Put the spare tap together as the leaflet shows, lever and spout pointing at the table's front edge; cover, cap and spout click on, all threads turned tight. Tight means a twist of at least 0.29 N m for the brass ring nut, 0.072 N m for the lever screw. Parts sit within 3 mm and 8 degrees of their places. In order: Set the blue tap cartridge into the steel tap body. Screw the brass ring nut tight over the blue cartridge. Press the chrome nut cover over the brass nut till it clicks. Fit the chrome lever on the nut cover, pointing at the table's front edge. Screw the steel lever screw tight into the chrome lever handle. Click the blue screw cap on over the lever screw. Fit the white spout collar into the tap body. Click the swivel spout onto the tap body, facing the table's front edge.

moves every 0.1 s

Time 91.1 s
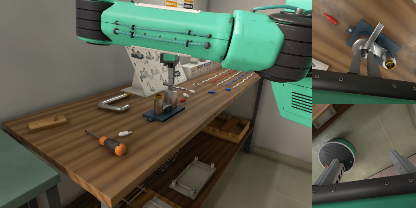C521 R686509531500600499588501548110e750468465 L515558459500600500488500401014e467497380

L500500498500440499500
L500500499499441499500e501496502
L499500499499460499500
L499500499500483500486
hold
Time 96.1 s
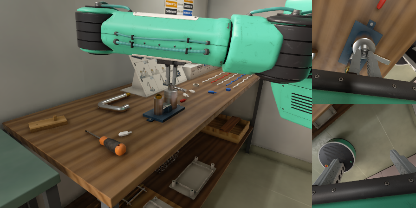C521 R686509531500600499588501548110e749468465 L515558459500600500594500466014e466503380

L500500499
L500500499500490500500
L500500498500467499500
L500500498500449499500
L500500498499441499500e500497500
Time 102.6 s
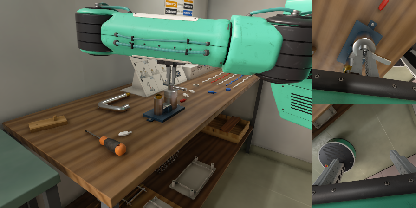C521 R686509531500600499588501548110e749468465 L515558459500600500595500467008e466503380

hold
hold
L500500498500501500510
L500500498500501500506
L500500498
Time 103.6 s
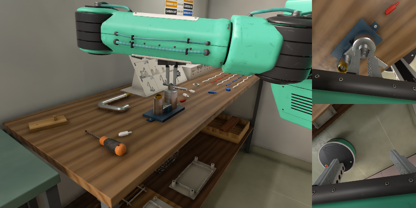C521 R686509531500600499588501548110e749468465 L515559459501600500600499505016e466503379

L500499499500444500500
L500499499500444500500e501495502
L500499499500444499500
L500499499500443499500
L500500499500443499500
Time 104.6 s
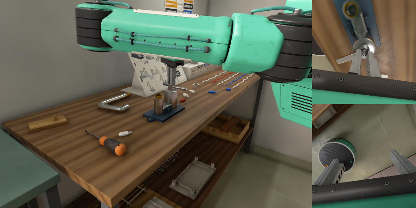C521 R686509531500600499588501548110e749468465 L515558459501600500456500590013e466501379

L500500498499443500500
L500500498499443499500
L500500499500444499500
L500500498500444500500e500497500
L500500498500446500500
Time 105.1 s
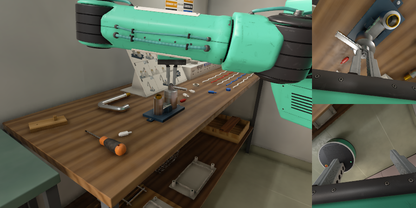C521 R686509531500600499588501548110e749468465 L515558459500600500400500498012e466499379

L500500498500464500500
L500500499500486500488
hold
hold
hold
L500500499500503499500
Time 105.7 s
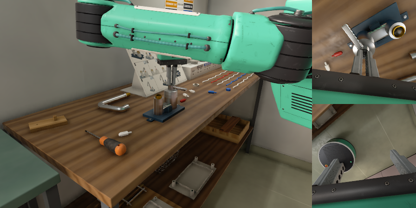C521 R686509531500600499588501548110e749468465 L515558459500600500403500476008e466499380

L500500499500520500500
L500500499500541500500e500501501
L500500499500553500500
L500500499501555500500
L501500499501555500500e500503501
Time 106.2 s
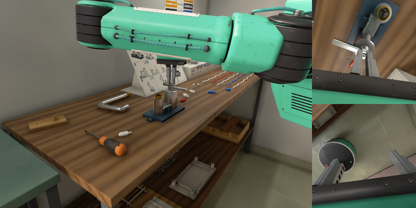C521 R686509531500600499588501548110e749468465 L515558459500600500410500544008e466500379

L501500498501556500500
L501500498500556500500
L501500498500555500500e500501501
L501500498501555500500
L502500498501555500500
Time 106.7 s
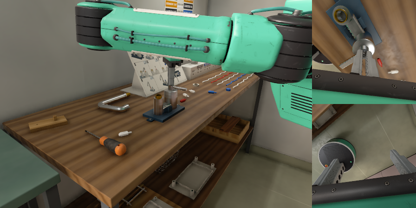C521 R686509531500600499588501548110e749468465 L515558459500600500490500600008e466500379

L502500497500556500500
L502500497500554500500e500502501
L502500497500542500500
L501500497500528500500
L501500496500521500500
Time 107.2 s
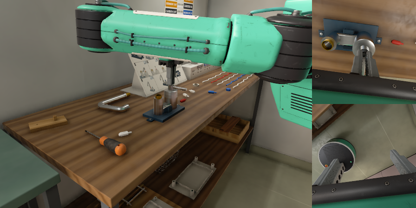C521 R686509532500600499588501548110e749468465 L515558459500600500566500575008e466502380

L501500496500519500500
L500499498500498500500
hold
hold
hold
hold
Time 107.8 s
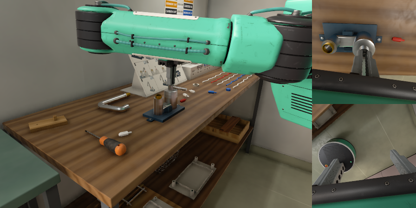C521 R686509531500600499588501548110e749468465 L515558459500600501571500571008e466502380

L500499498500519500500
L501499498500538500500
L501499498500547500500e500501501
L501499498500548500500
L500499498500548500500
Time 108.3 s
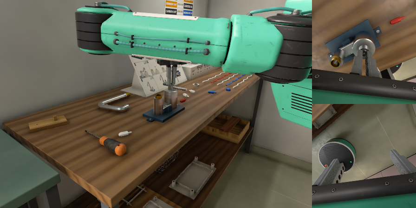C521 R686509531500600500588501548110e749468465 L515558459500600500599499517008e466503380

L500499499501545500500e500502500
L501499499501529500500
hold
L501499499500502500500
hold
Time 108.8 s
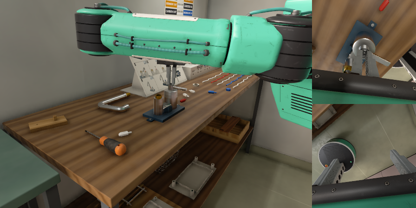C521 R686509531500600499588501548110e749468465 L515558459501600500596499474008e466503380

L501499499500500500513
hold
hold
hold
L500497499
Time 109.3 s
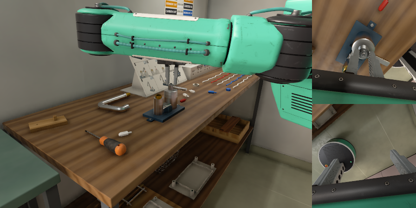C521 R686509531500600499588501548110e749468465 L516558459501600500596499474021e466503380

L502486500500499500500
L507475504500495500505
L525480518500480500500
L543492532500464500506e520489550
L553504540499455500500e528492561
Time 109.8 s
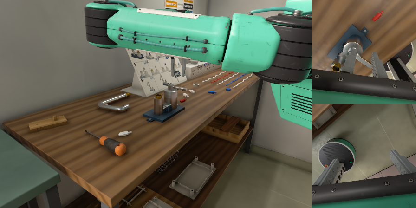C521 R686508531500600500588500548110e749468465 L525551467500600500600500501032e470499392

L555509541500453500505e533496561
L554512540500453499500e537500558
L554512539500453499505e540502554
L554511540501453499500e544501551
L554512540501453500506
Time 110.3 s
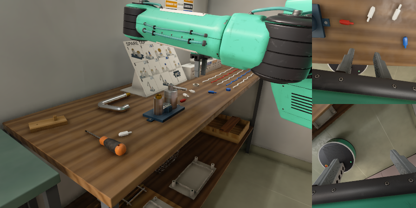C521 R686509531500600500588501548110e749468465 L553557490500600499564500577042e490497423

L554512540500452500500
L555512540500452499505
L554512540501453499500
L553513540501453500505
L552517539501453500500
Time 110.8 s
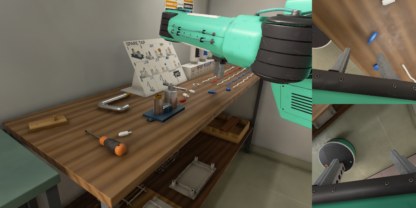C521 R686509531500600499588501548110e749468465 L582564513500600499481501598058e519501445

L548522536501455499503
L537527528501463499500
L524528518501472500500
L511518509501485500500
hold
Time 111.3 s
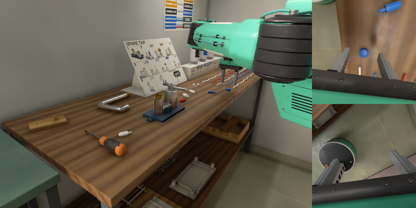C521 R686509532500600499588501548110e749468465 L599577527500600499430501571061e543509454

hold
L498499499501500500500
hold
L500501499500500500484
L503508503
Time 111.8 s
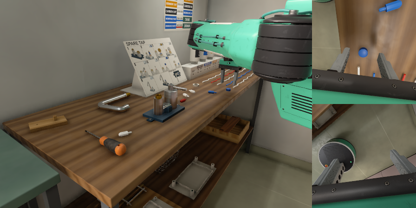C521 R686509531500600499588501548110e749468465 L599577528500600500429500571055e543509454

L506517506501501500500
L506521506
L505518503
L502510501
L500503499500500500460
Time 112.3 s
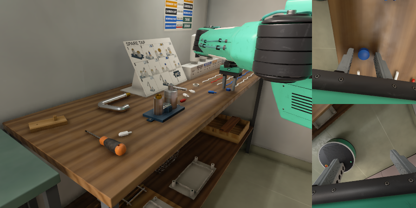C521 R686509532500600499588501548110e749468465 L602586530500600500430500572045e549515455

L499499499500500500460
L500499498500500500464
hold
L499497498
L499487499
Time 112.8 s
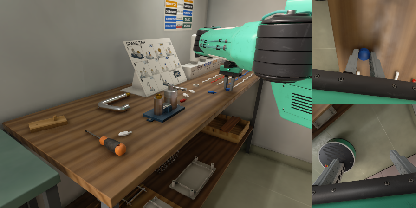C521 R686509531500600499588501548110e749468465 L602586530500600500430500572024e549515455

L497474497
L488464489
L475460479
L461465469
L451472462
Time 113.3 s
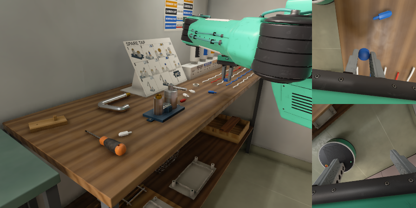C521 R686509531499600499588501548110e749468465 L595571525500600501430500572024e533504451

L448478459
L448480458
L448481458e445484467
L447481458
L447482458
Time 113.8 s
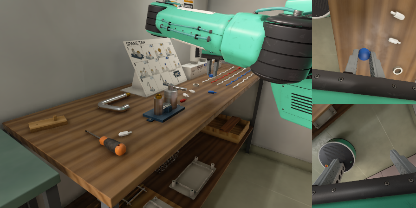C521 R686509531499600499588501548110e749468465 L566559501500600501430500572024e501495433

L447482458
L447483458
L447485457500500500500
L446490457
L445494457e465498444
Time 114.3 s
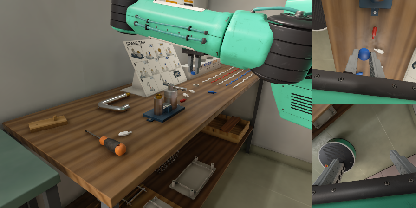C521 R686509531499600499588501548110e749468465 L539551478500600501430499571024e479492406

L446498458
L450501460
L460507468
L471509477
L484507487
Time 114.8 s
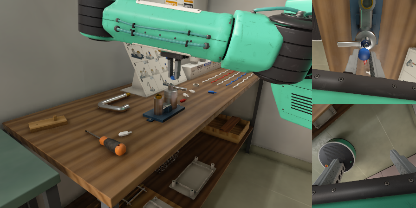C521 R686509531500600499588501548110e749468465 L517553460501600501430500571024e467495380

hold
L500500499500500501500
hold
hold
L499501499
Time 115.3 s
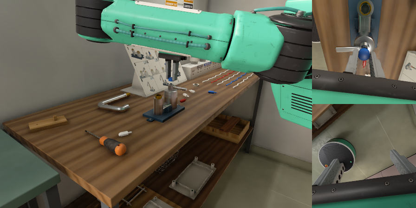C521 R686509532500600499588501548110e749468465 L515553459500600500430500571024e467496379

L499503499
L500504500
L501504500500500501500
L500503500
L500503499
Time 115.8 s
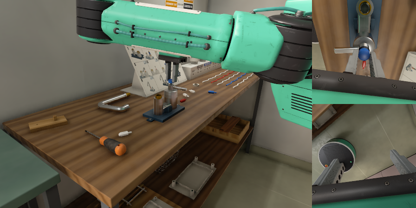C521 R686509531500600499588501548110e749468465 L515555459499600500430499571024e467496380

L500504499
L500504499
L500504499
L500504499
L500504498
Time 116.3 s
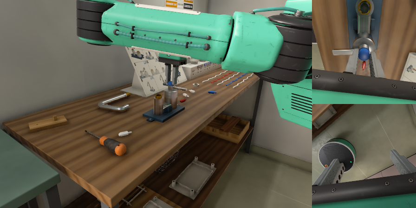C521 R686509531500600499588501548110e749468465 L515558459499600500430499571024e467497380

L500499499
hold
hold
hold
hold
hold
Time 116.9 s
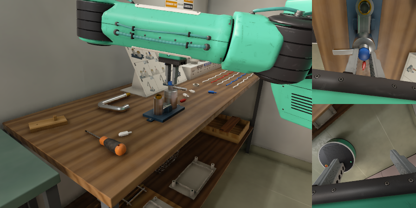C521 R686509531500600499588501548110e749468465 L515558459499600500430499571024e467497380

L500501498
L500503498
L500505498
L500506499
L500506499
L500506499500500499513
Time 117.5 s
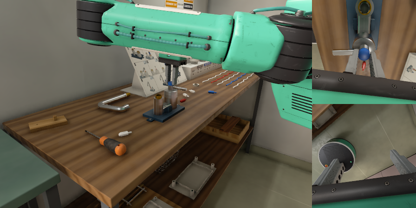C521 R686509531500600500588501548110e749468465 L515558459499600500430499571024e467498380

hold
L499503499500500500500
hold
hold
hold
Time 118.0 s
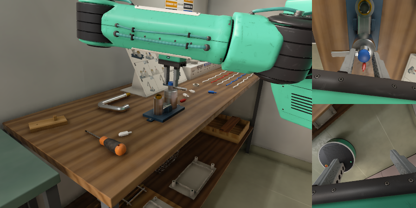C521 R686509531500600500588501548110e749468465 L515560459499600500430499571037e467498380

hold
L500484499
L503471503500502500505
L512472522499514501500
L522484543498527503510
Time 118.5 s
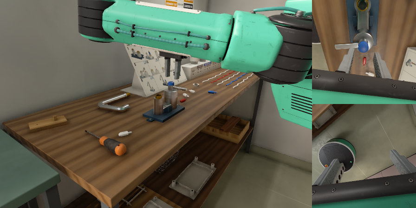C521 R686508531500600500588500548110e749468465 L517551463499600500436499577042e468495385

L529497557498535504500e530494565
L531507561499538504505e534498563
L530512560500538504500
L530512559501538505505
L529512560501538505500
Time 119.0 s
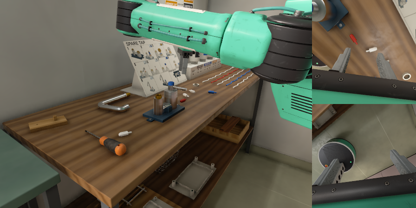C521 R686509532500600499588501548110e749468465 L532554495491600500498500600057e486495417

L530511562502539505505
L530512562503539504500
L530512562504538504505
L530512562504538504500
L531513562504539504505
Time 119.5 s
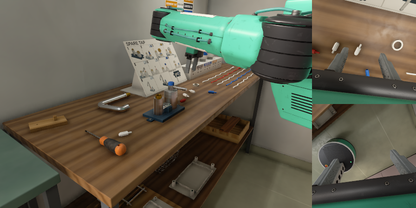C521 R686509531500600500588501548110e749468465 L547560529488599510564500577067e511500441

L530518560505538503500
L528524555506536502500
L520529542505530502500
L513530527504523502500
L505520513503513501500
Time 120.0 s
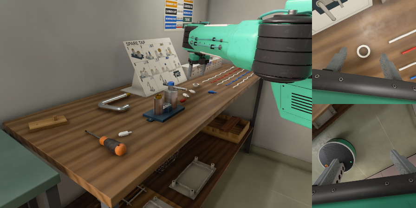C521 R686509532500600499588501548110e749468465 L559573555494597521596500528072e539512453

L500507503502504500503
hold
hold
L499499499501500500500
hold
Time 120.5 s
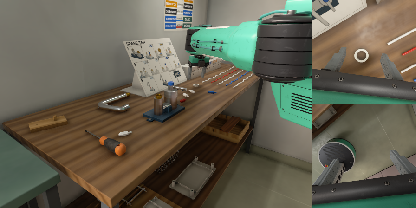C521 R686509531500600500588501548110e749468465 L560575557494597523597500525075e540513453

hold
hold
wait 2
L500498497
hold
hold
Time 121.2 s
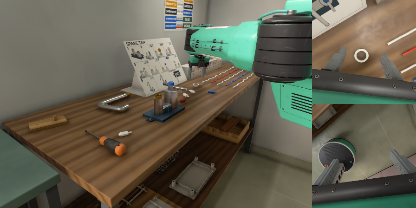C521 R686509531500600499588501548110e749468465 L559575556494597523597500525075e539513453

hold
L500509493500500500483
L500520488
L500525489
L500520492
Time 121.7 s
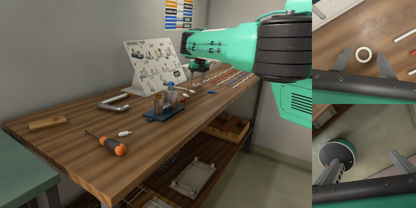C521 R686509531500600499588501548110e749468465 L560582554494597523597500525058e536516452

L501512495
L500503497500500500460
L500499498500500500460
L500498498500500500463
hold
L499497498
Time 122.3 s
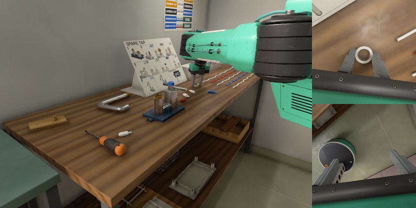C521 R686509531500600499588501548110e749468465 L560586553494597523597500525037e535518451

L499487498
L498474496
L491463484
L483460468
L473466453
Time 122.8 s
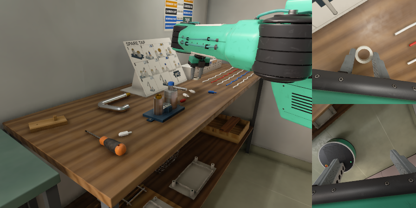C521 R686509532499600499588501548110e749468465 L557572547494597524597500525037e523509447

L468475444
L466481440
L467482440
L467483439e450485456
L466483439
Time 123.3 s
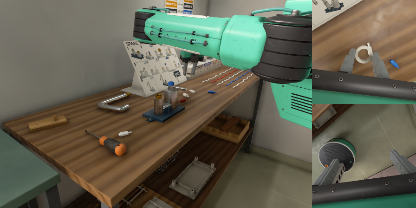C521 R686509531500600499588501548110e749468465 L541561516494597524597500525037e492500425

L466483439499500500500
L465483439
L465484439
L466485439
L466487439e472495438
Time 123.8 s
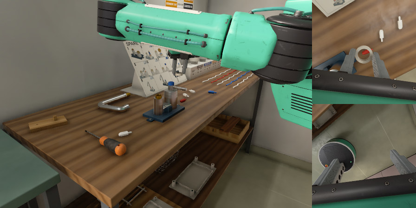C521 R686509531500600499588501548110e749468465 L524553484494597524597500525037e472496395

L465489439
L465493438
L465497438
L465504440
L468511445
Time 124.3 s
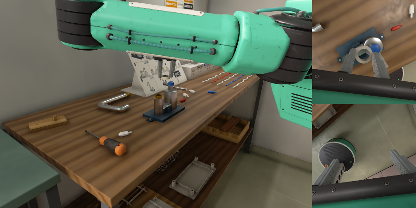C521 R686509531500600499588501548110e749468465 L507550452494597524597499525037e464499358

L479521463
L491527483e500508481
L498519496
L500506499
hold
